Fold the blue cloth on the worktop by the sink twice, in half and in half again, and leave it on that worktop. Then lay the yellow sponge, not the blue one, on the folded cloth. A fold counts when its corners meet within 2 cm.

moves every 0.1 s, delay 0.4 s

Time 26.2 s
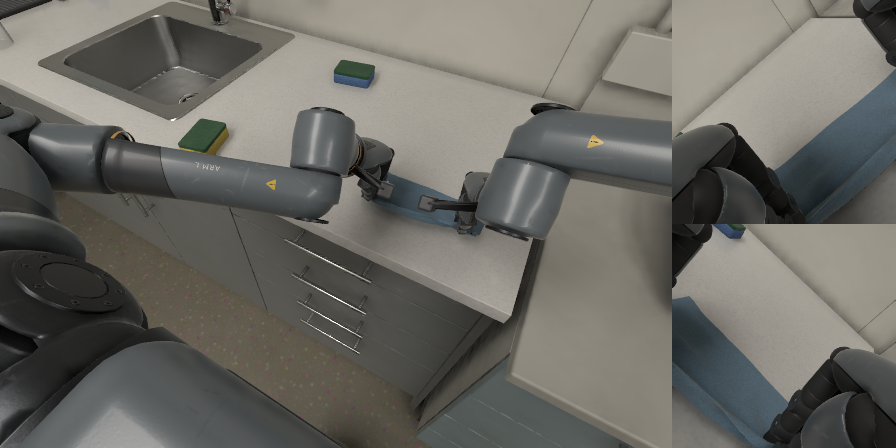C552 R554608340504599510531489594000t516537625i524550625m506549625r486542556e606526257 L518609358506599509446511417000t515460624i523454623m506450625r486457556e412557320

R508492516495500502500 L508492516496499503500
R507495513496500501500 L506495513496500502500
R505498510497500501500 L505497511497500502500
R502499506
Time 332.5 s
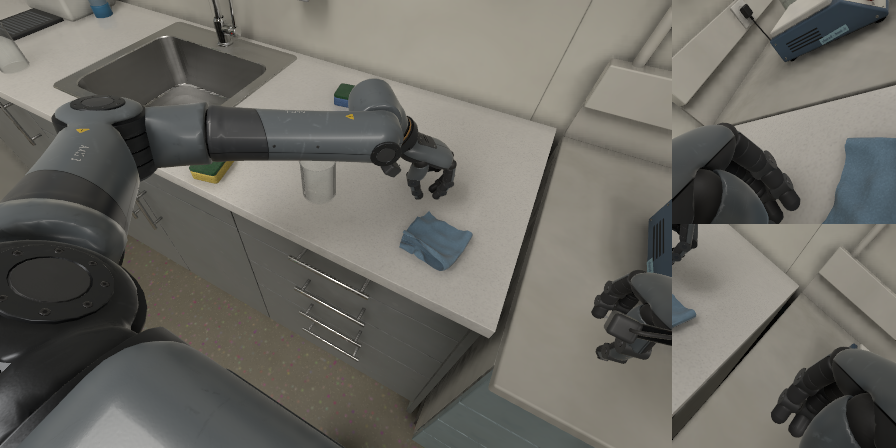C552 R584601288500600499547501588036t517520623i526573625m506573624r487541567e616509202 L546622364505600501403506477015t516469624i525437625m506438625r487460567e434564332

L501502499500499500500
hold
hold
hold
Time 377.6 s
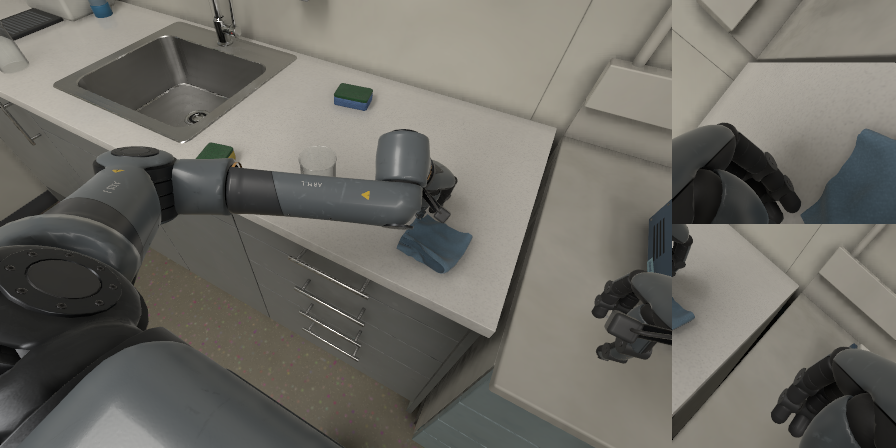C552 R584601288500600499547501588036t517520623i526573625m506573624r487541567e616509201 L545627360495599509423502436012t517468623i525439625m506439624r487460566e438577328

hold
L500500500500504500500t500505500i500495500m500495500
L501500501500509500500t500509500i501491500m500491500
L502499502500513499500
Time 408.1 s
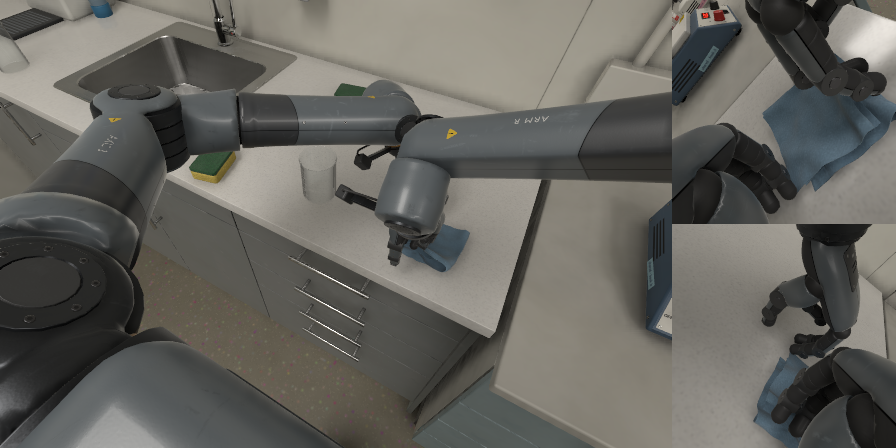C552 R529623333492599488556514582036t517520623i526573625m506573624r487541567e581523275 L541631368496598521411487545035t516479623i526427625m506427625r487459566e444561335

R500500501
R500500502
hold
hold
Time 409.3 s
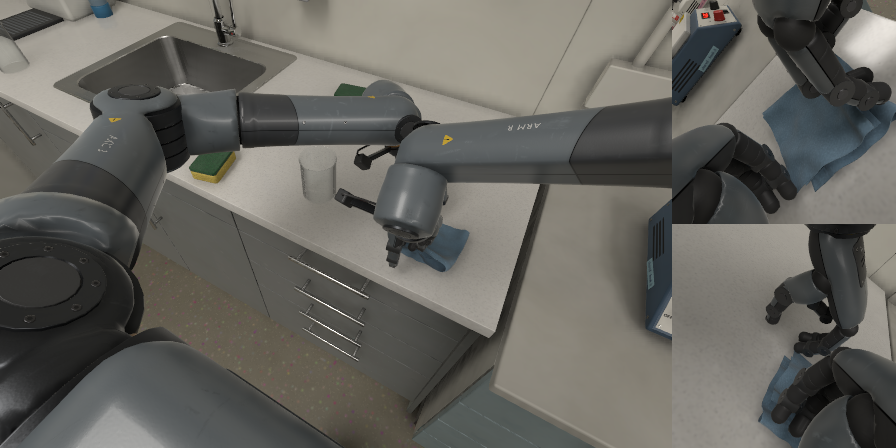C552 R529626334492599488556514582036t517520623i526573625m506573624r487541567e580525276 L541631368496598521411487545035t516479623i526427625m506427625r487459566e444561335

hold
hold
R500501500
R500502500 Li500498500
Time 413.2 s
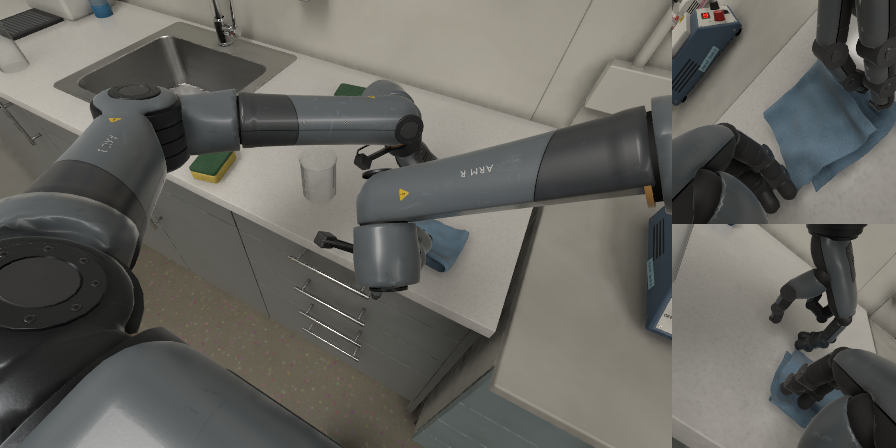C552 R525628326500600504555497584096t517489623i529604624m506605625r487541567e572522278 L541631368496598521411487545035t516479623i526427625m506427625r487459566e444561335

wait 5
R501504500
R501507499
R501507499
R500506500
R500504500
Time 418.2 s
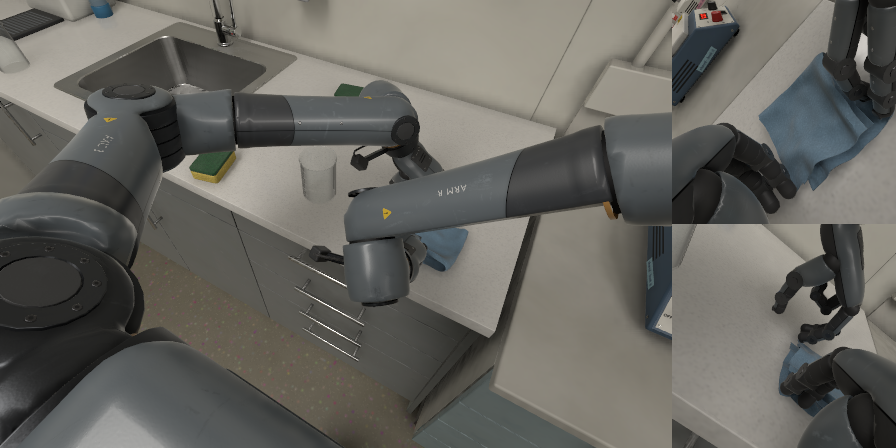C552 R525633326504600504555494584096t517489623i529605624m506606624r487541567e570525280 L539631368496598522412486545036t516479623i526426625m506427625r487459566e442561335

L500502501
hold
hold
hold
hold
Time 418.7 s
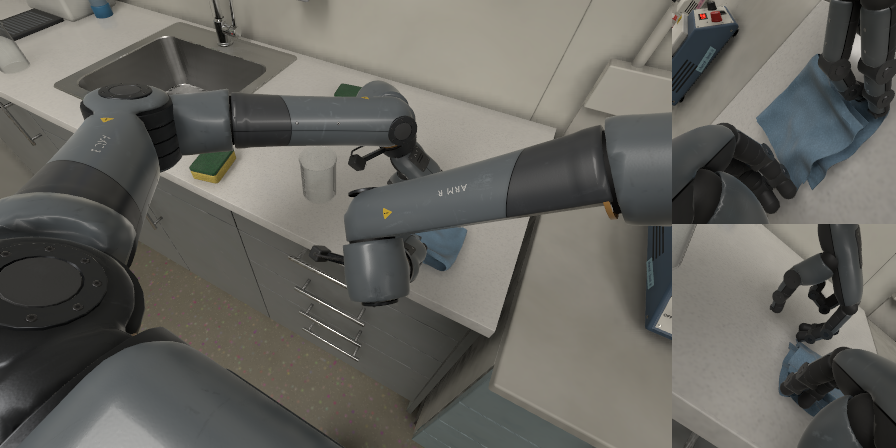C552 R525633326504600504555494584096t517489622i529604624m506606624r487541567e570525280 L538631368496598522412486545035t516479623i526427624m506427625r487459566e442561335

Rm500497502
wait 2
Rm500497501
L501502501
L502502502i500499501
hold
L502502503
L502502503
L502502503
L502502503
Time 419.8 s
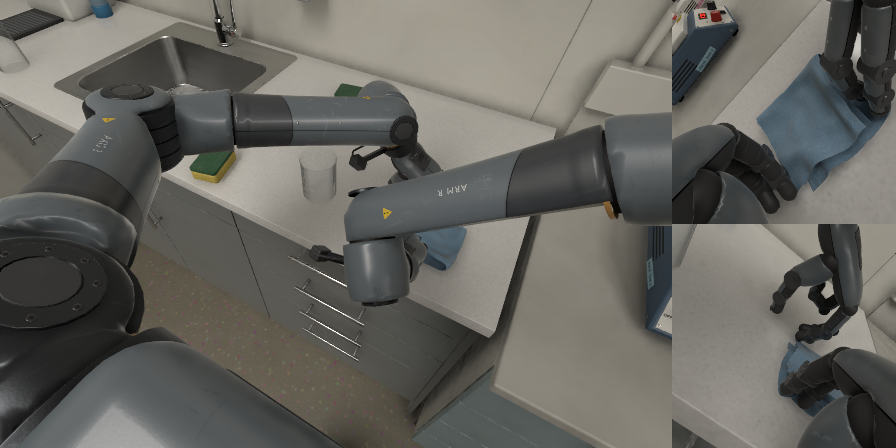C552 R525633326504600505555494584096t517489623i529604624m506605625r487541567e570525280 L539631368496598522412486545035t516479623i526428625m506427625r487459566e443561335

L502502502i500497500
hold
hold
Rm500497500 L501501501
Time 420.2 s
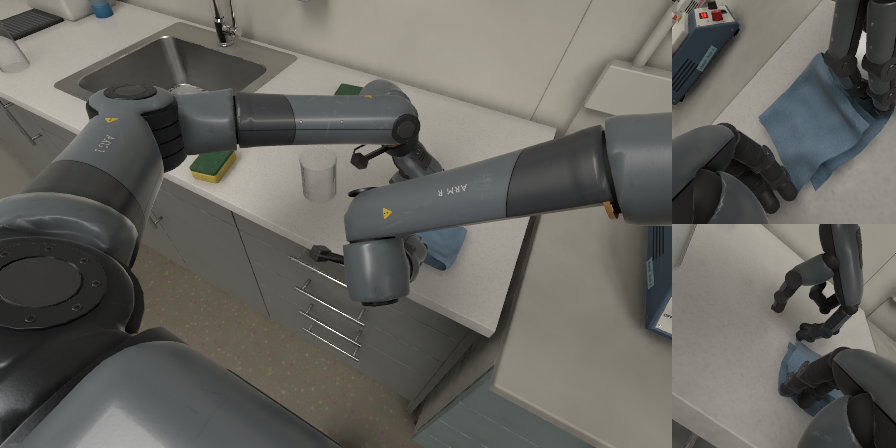C552 R525633326504600505555494584096t517489623i529604624m506605625r487541567e570525280 L540631369496598522412486545035t516479623i526428625m506427625r487459566e444561335

Li500497500
hold
R500504499498500501500
Ri500501500
Rm500497502 L500499501
L500497501
Ri500499500m500496502 L501494501i500500501
L501493501i500502500
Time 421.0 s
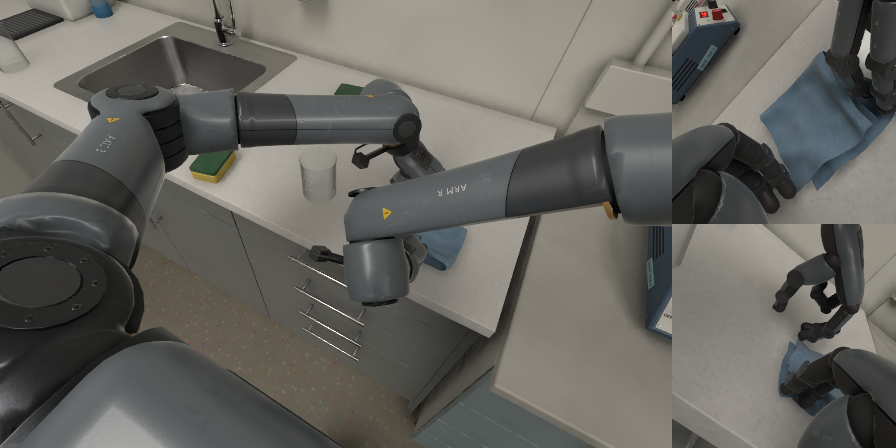C552 R525633326504600504555494584096t517489623i529605624m506605624r487541567e570525280 L540631369495598522412486545036t516479623i526426624m506427625r487459566e444561335

L500493501
L500494501
hold
hold
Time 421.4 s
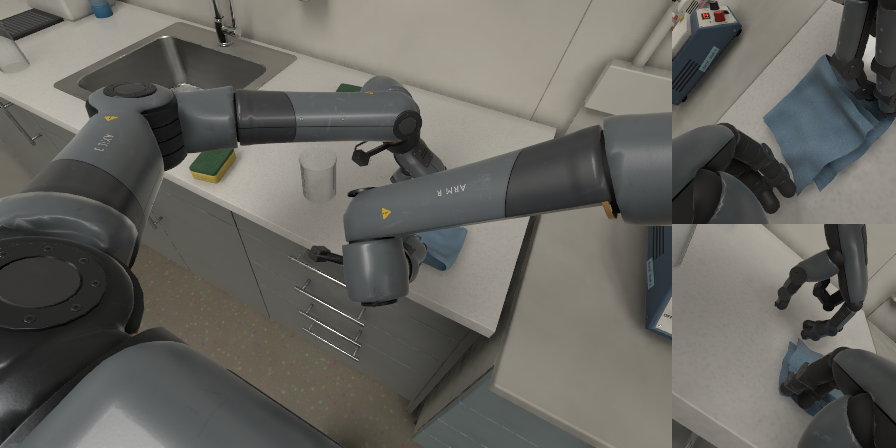C552 R525633326504600504555494584096t517489623i529604624m506605625r487541567e570525280 L540629369495598522412486545036t516479623i526425625m506427625r487459566e443561335

hold
hold
hold
L501500501
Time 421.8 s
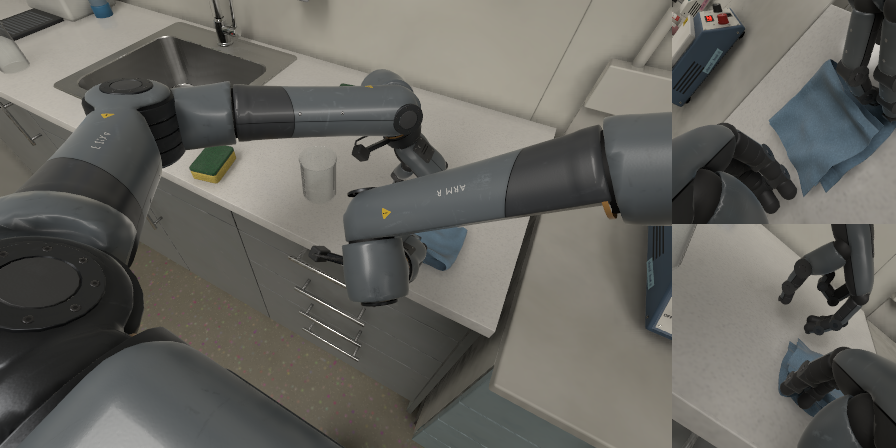C552 R525633326504600504555494584096t517489623i529604624m506605625r487541567e570525280 L540627369495598522412486545036t516479623i526427625m506427625r487459566e443560335

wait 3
L498501499
L495502497500499500500
L492503494
L490503493500499500500
Rm500496501 L491504493
L493505494500499499500
L496506495
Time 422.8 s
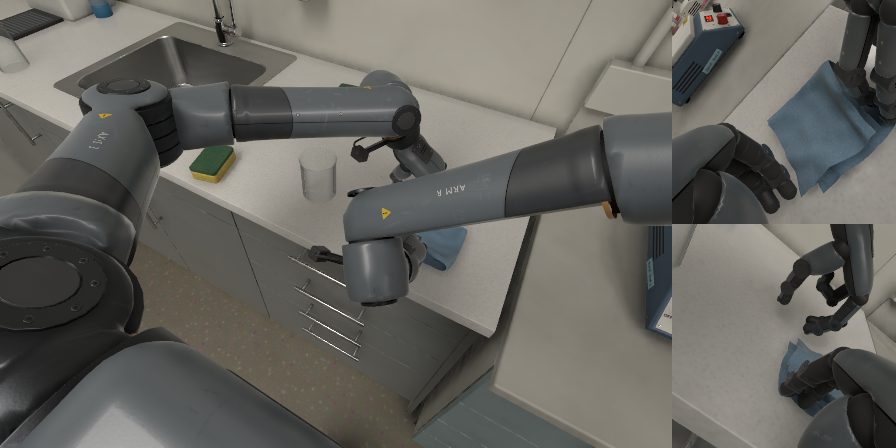C552 R525633326504600504555494584096t517489623i529604624m506605625r487541567e570525280 L538627368495598522411486544036t516479623i526427625m506427625r487459566e441560335

L498505497
L499503499
hold
hold
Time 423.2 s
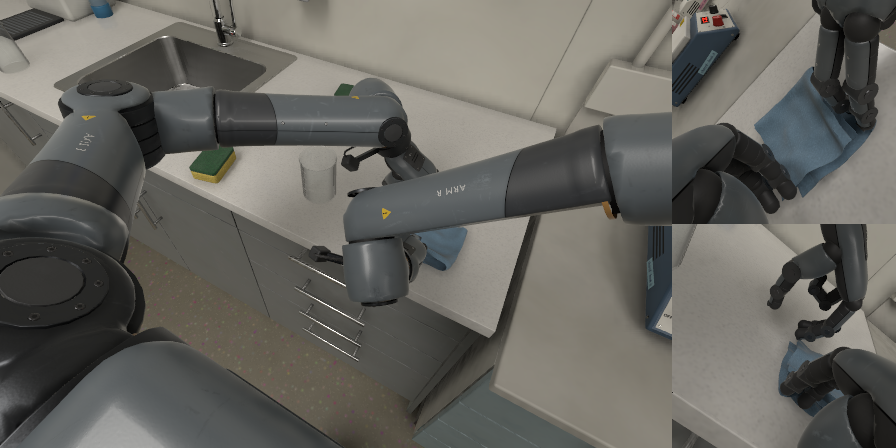C552 R525633326504600504555494584096t517489623i529604624m506605625r487541567e570525280 L535629365496597522410487543036t516479623i526427625m506427625r487459566e436560334

Rm500497501
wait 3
L501502501500500501500
L501503501
L500503501
L500503501
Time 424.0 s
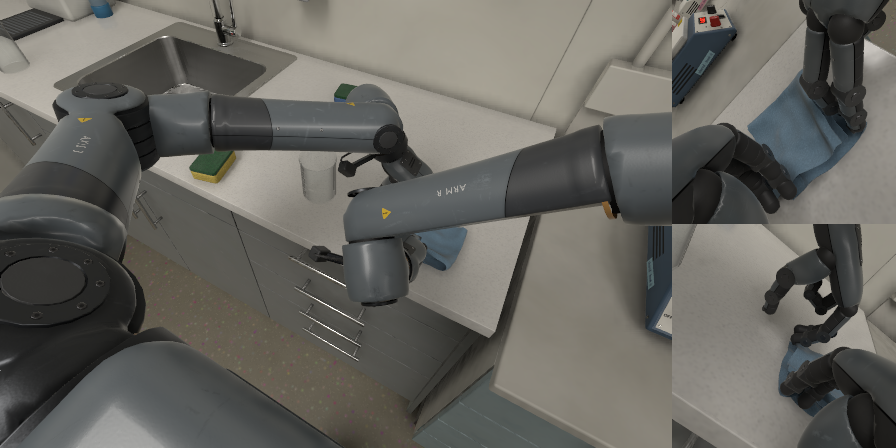C552 R525633326504600504555494584096t517489623i529604624m506605625r487541567e570525280 L534630364496598522410487543036t516479623i526427625m506427625r487459566e436560333

L500503501
L500503501
hold
hold
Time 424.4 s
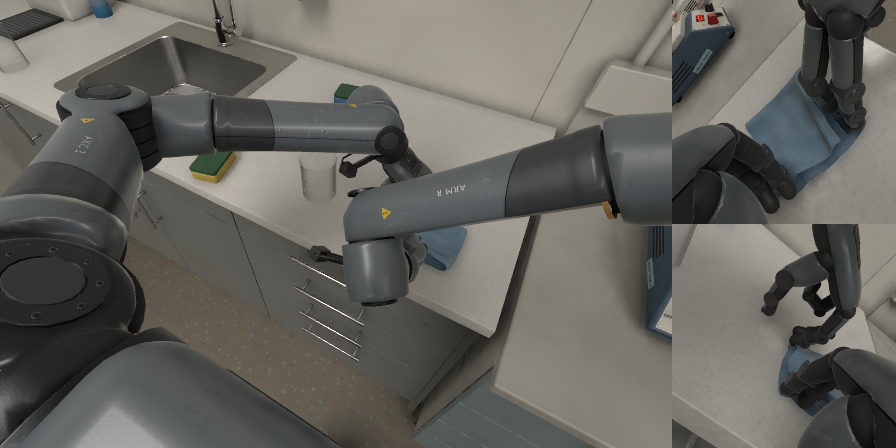C552 R525633326504600504555494584096t517489623i529604624m506605625r487541567e570525280 L534631364495597522411486543035t516479623i526427625m506427625r487459566e437560333

hold
R501500500
R501496501
R501492503m500497500 L499503501
R501489505499500501500m500501499 Li500499501
R501491508499500501500m500503499 Li500498501
R501494513
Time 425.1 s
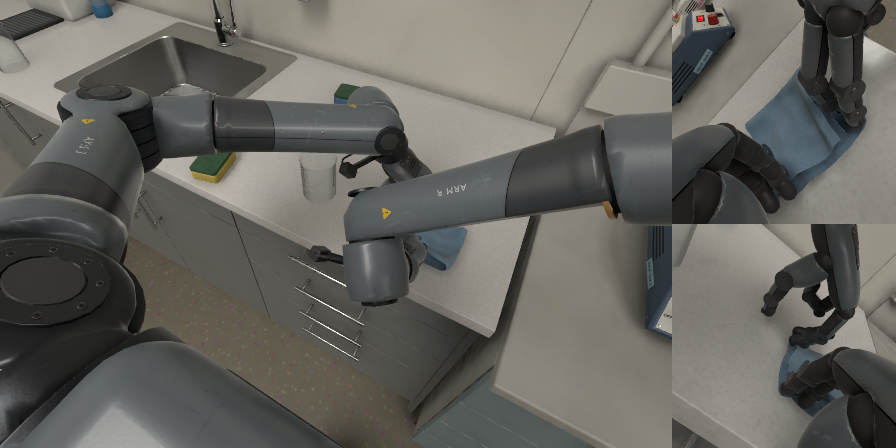C552 R525632326504600504555495584096t517489623i529604624m506604625r487541567e570525280 L534631364495598522411486543035t516479623i526428624m506427625r487459566e437561333

R501498515
R501501514
R501503513
R501504511 L500503500
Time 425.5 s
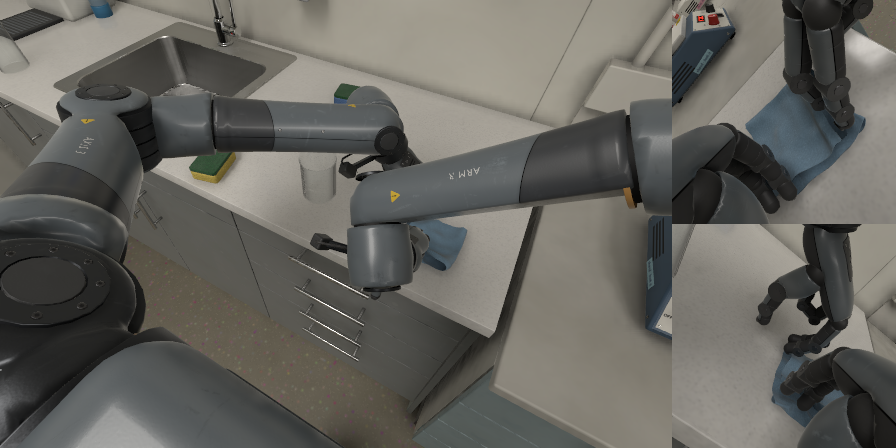C552 R525628329502600503555497584096t517489623i529604624m506604625r487541567e572523279 L534631364496598522411486543035t516479623i526428625m506427625r487459566e437561334

R501504509
R501503507 Li500497500
L499502501
hold
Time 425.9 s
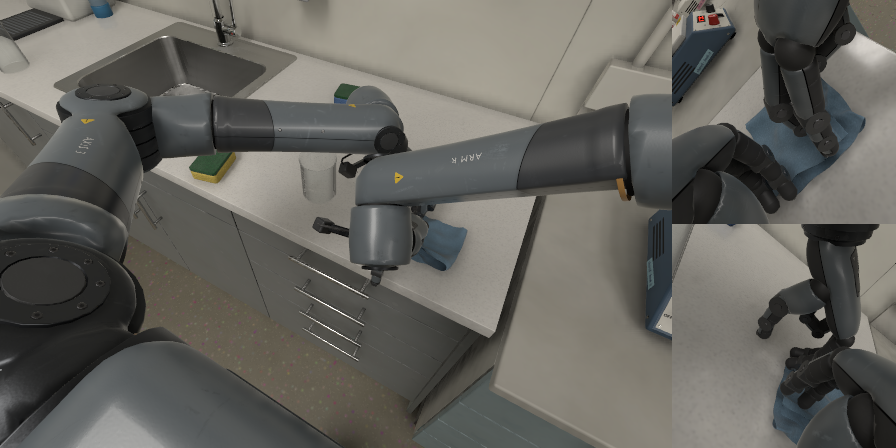C552 R526629335502600502555497584096t517489623i529604624m506605624r487541567e571525279 L534631364496598522411487543035t516479623i526428625m506427625r487459566e437561333

hold
hold
R500501501
R500503504501501499500 L500503500
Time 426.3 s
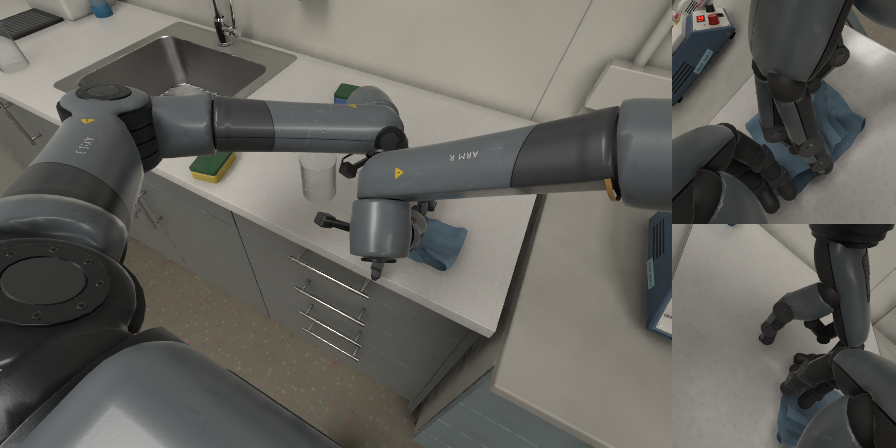C552 R526630337502600502555497584096t517489623i529604624m506605624r487541567e571526280 L534631364495598522411486543036t516479623i526427625m506427625r487459566e436560333

R500503504502501499500
R501502502 L500502500
hold
L500503500
R500501500
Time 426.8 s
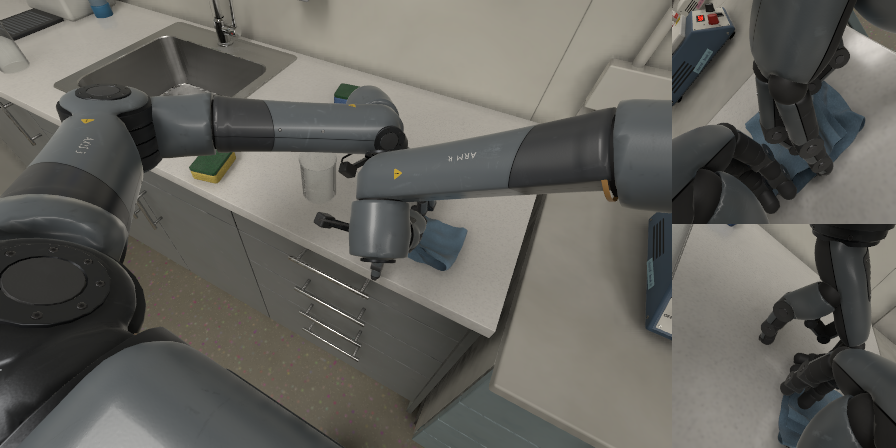C552 R526630338503600503555496583096t517489623i529604624m506605624r487541567e570527280 L534631364495597522411486543035t516479623i526427624m506427625r487459566e436561333

hold
R500502501 L500502500
hold
Li500497501
hold
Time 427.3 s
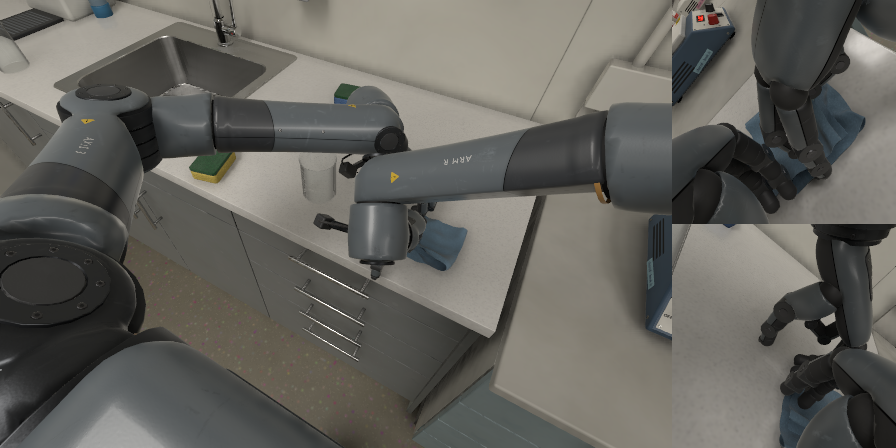C552 R526631338503600504555495583096t517489623i529604624m506605624r487541567e570527280 L534631364495597522411486543035t516479623i526427624m506427625r487459566e437561333

hold
L499503501
R500501499
L500503500
hold
R501502500
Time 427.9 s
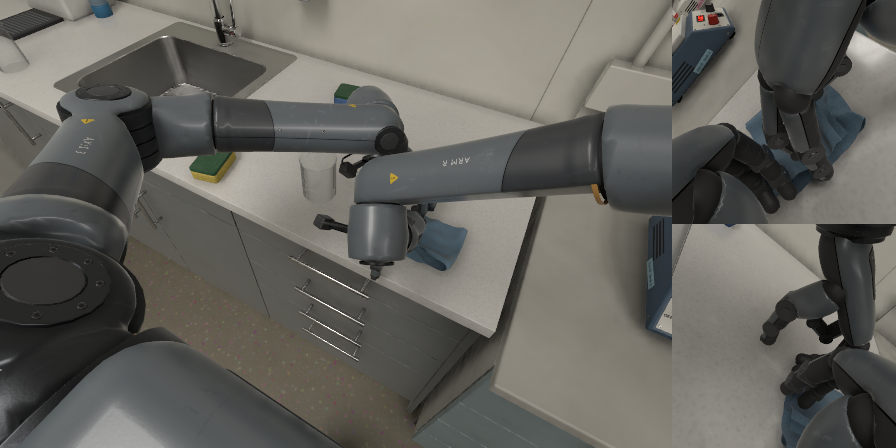C552 R526631338503600504555495583096t517489623i529604624m506605624r487541567e570528280 L534631364495598522411486543035t516479623i526427625m506427625r487459566e437561333

hold
R500501500 L500502500
R500501501 Li500496500
hold
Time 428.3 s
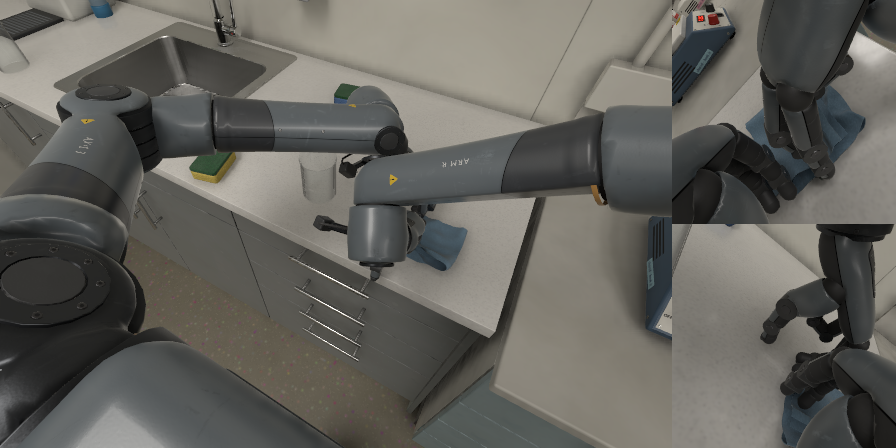C552 R526632338503600504555495583096t517489623i529604624m506605624r487541567e570528280 L534631364495598522411486543035t516479623i526427625m506427625r487459566e437561333

hold
L500502500
hold
hold
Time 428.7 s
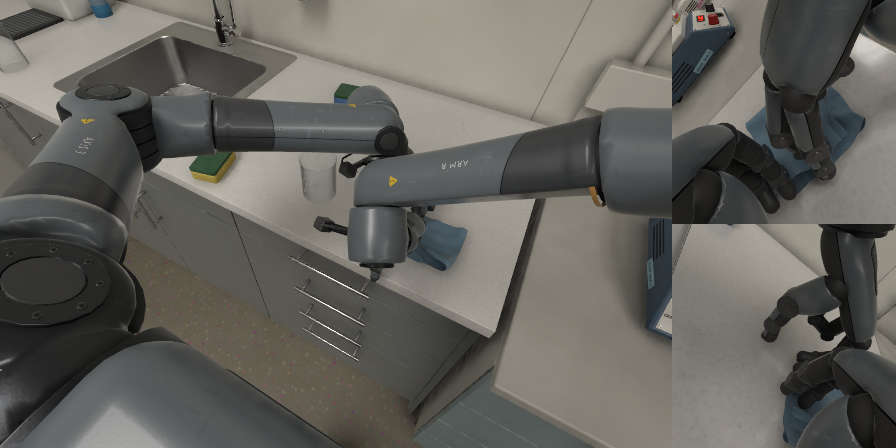C552 R526632338503600504555495583096t517489623i529604624m506605624r487541567e569528280 L534631364495597522411486543036t516479623i526427624m506427625r487459566e437561333

R500501499 L500503500
R500501498
R500501497 L500502500i500497501
R500501496
R500501496 L500503500
R499501496m500499501
R499501496 L500502500
R500501497m500498501
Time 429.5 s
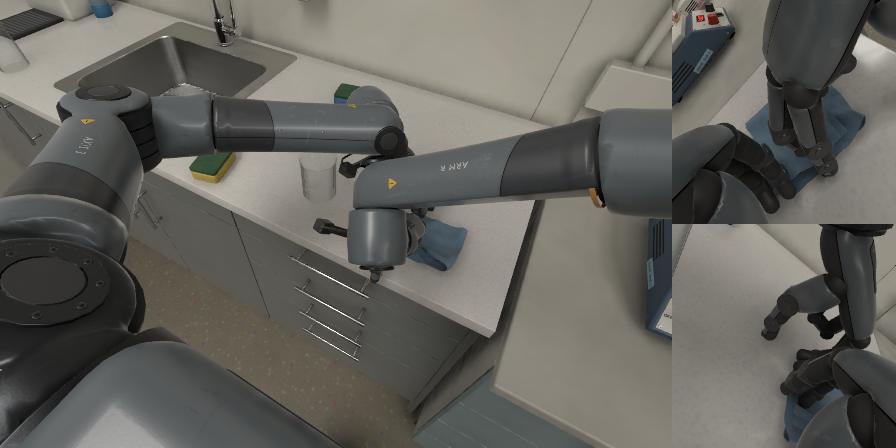C552 R526632337503600504555495583096t517489623i529604624m506606624r487541567e569528280 L534631364495597522411486543036t516479623i526427625m506427625r487459566e437561333

R500501498 L500503500
Rm500496501
hold
L500502500
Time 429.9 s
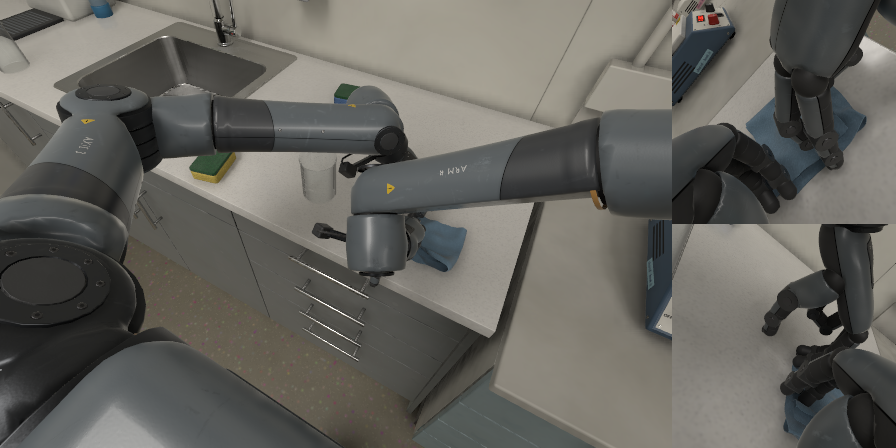C552 R525632335503600505555494583096t517489623i529604624m506607624r487541567e569527280 L534631364495598522411486543036t516479623i526427625m506427625r487459566e437561333

Rm500496500
L500503500
R500501498m500496500
R500501496 Li500497500
R500501496 L500502500
R500501496m500497501
R499501496 L500502500
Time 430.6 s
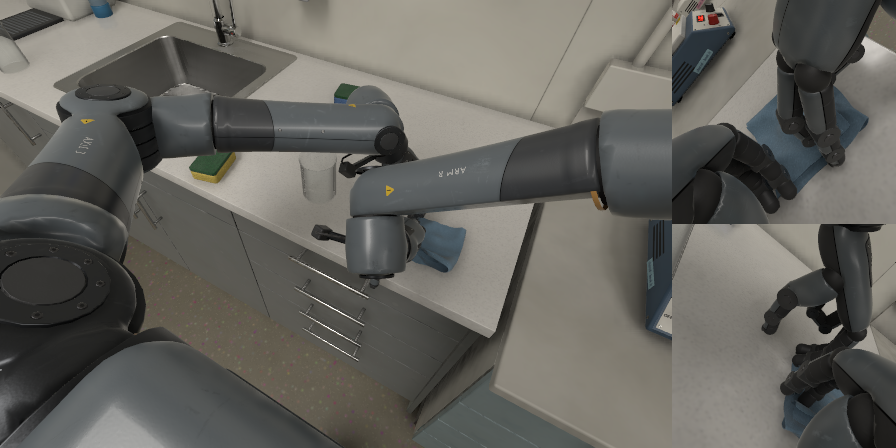C552 R525632335504600505555494583096t517489623i529604624m506605624r487541567e569527280 L534631364495597522411486543036t516479623i526427625m506427625r487459566e437561333

hold
R500501499m500497501 L500503500
hold
R500501500
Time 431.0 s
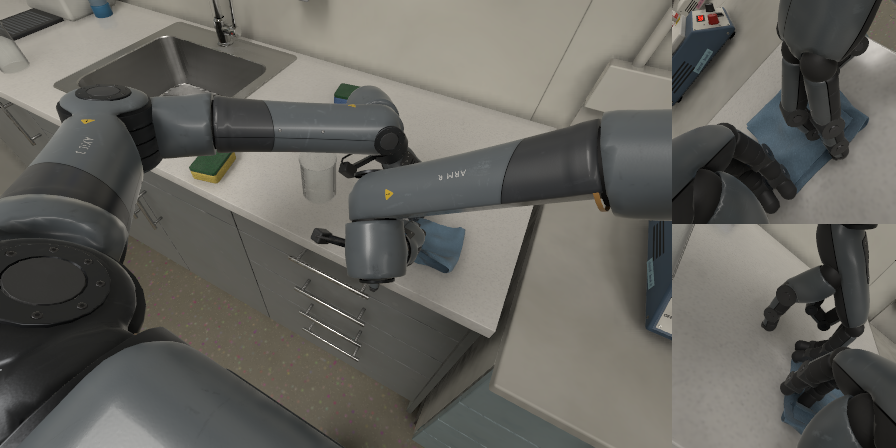C552 R525632333504600505555494583096t517489623i529604624m506605624r487541567e569527280 L534631364495598522411486543036t516479623i526427624m506427625r487459566e437561333

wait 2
R500497500m500498500
R500493501
R501489501
R502486500m500502500
R503486498
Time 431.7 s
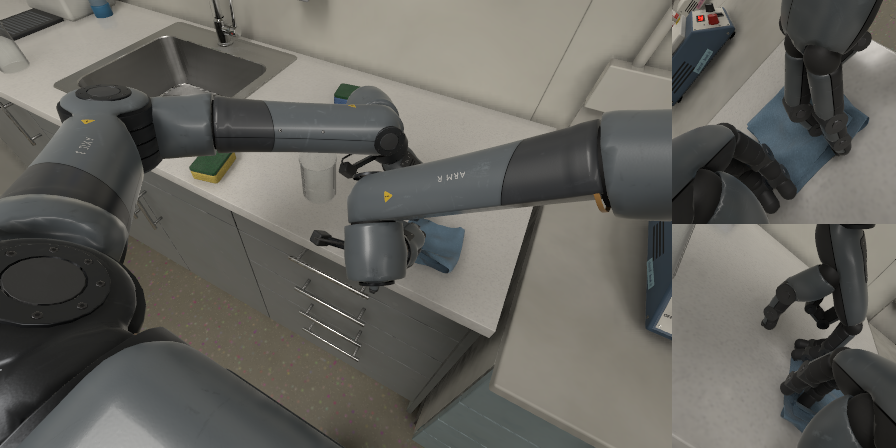C552 R525632332504600505555494583096t517489623i529604624m506605625r487541567e569526280 L534631364495597522411486543036t516479623i526427624m506427625r487459566e437561333

R504488495
R506490493 L500502500
R507491491 Li500497501
R508492491
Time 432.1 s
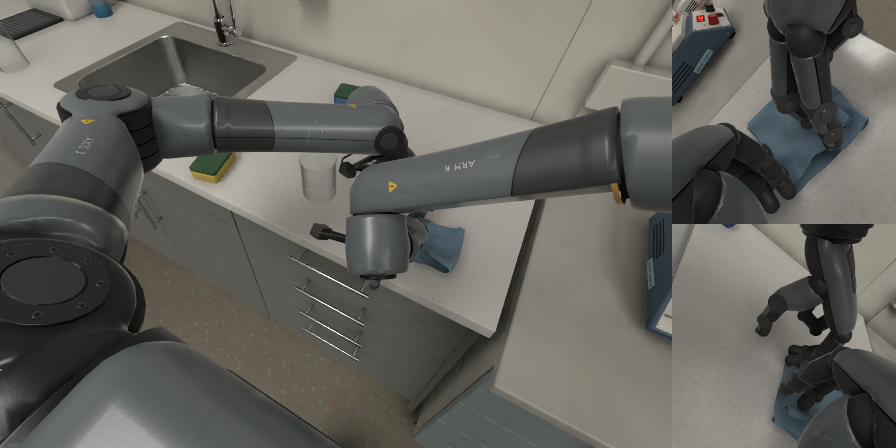C552 R525627332503600504555495583096t517489623i529604624m506604625r487541567e571522278 L534631364495598522411486543036t516479623i526427624m506427625r487459566e437561333

R508492491 L500503500
R508493492
R507494493 Li500497501
R505495495 L500502500
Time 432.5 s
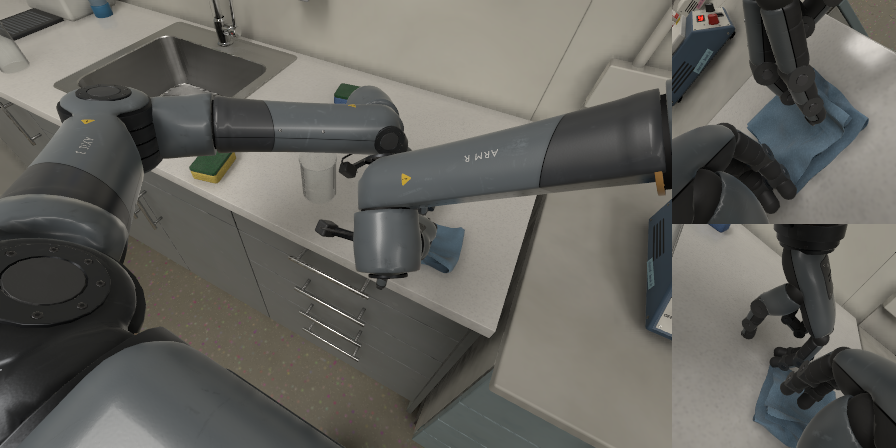C552 R528623328503600504555495583096t517489623i529604624m506605625r487541567e575518276 L534631364495598522411486543036t516479623i526427625m506427625r487459566e437561333

R504496497
R502498498 L500503500
hold
hold
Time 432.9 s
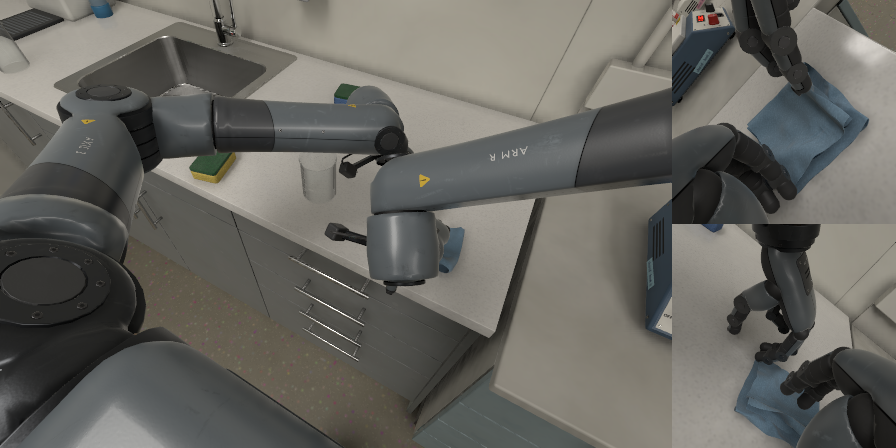C552 R531620325503600504555495583096t517489623i529604624m506605625r487541567e578515274 L534631364495598522411486543035t516479623i526427625m506427625r487459566e437561333

hold
Li500496500
hold
hold
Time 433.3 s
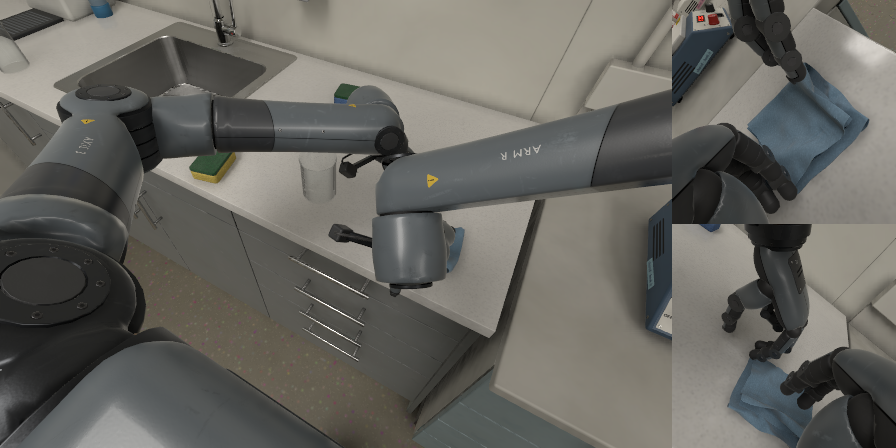C552 R532619324503600504555495583096t517489623i529604624m506605625r487541567e578514273 L534631364495597522411486543035t516479623i526427625m506427625r487459566e437561333

L499499501
L499496502
L501492504i500499500
L503491505i500502500
L506493506i500503500
L508496507
L509498507499500500500
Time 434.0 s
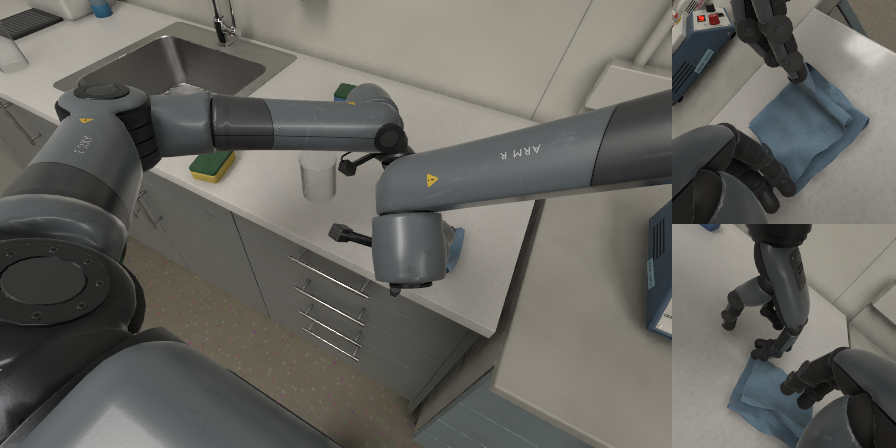C552 R532619324503600504555495583096t517489623i529604624m506605625r487541567e578514273 L534629365495598522411486543037t516479623i526424625m506427625r487459566e436560333

L508498507
L506499505
L504499503
L502499501
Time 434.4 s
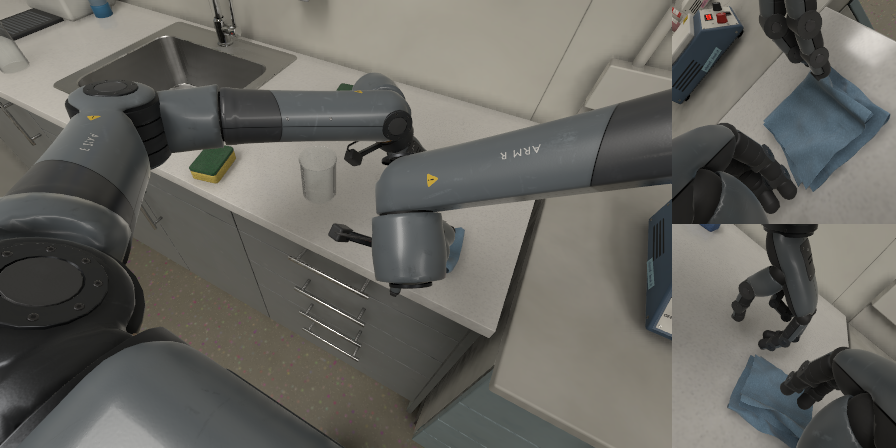C552 R532619324503600504555495583096t517489623i529604624m506605625r487541567e578514273 L537627368495598521411486543036t516479623i526427625m506427625r487459566e440560334

hold
hold
hold
hold
